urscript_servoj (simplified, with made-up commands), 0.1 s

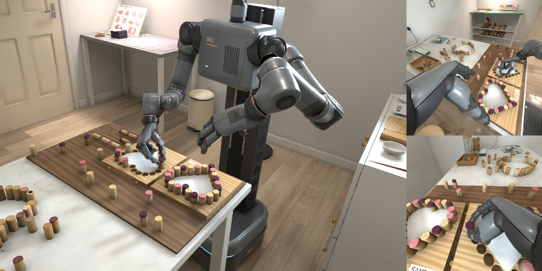R joints 5 13 -36 113 17 -64 57, 492 37 60, -14 62 -77, 99 2 -17, 7, tips 17 30 123, 25 62 124, 6 45 63, -14 43 57. L joints 21 60 8 101 99 -97 3, 512 329 282, -36 -36 -86, -82 57 10, 96, tips 17 13 122, 29 -106 123, 6 -107 125, -18 -107 121. Torso joints 630. Base. Camera 1107 771 675, -67 -58 -47, -68 74 6
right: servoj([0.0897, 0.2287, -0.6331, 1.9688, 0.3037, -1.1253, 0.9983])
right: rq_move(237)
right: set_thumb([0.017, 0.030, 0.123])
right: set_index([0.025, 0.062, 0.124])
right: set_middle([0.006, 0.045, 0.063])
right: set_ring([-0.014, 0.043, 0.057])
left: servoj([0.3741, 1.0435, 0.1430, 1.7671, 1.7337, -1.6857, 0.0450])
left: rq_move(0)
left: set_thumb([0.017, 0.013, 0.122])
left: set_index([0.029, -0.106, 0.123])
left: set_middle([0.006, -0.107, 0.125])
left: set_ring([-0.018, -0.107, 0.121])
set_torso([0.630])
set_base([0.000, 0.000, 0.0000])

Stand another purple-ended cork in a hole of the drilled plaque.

right: servoj([0.0847, 0.2278, -0.6358, 1.9553, 0.3010, -1.1089, 0.9938])
right: rq_move(255)
right: set_thumb([0.019, 0.039, 0.121])
right: set_index([0.024, 0.054, 0.122])
right: set_ring([-0.013, 0.042, 0.056])
set_base([0.000, 0.000, -0.0005])
